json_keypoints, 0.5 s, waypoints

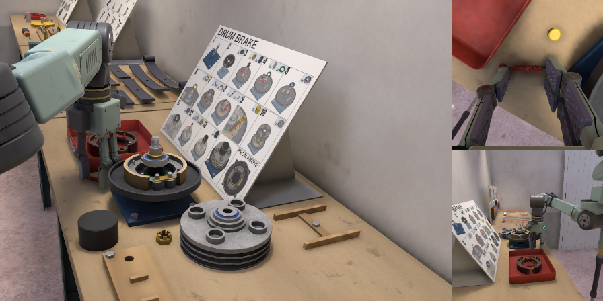R 508 114 22, 0 0 -100, 87 -50 0, 46. Base. Camera 672 -670 410, 9 92 -39, 100 -7 7
{"arm": {"points": [508.0, 113.2, 142.5, 479.1, 130.0, 22.6, 536.4, 97.1, 22.4]}, "base": [0.0, 0.0, 0.000]}

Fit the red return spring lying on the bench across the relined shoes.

{"arm": {"points": [508.2, 113.2, 142.8, 484.1, 127.2, 22.8, 531.8, 99.8, 22.7]}, "base": [-0.1, -0.1, 0.000]}
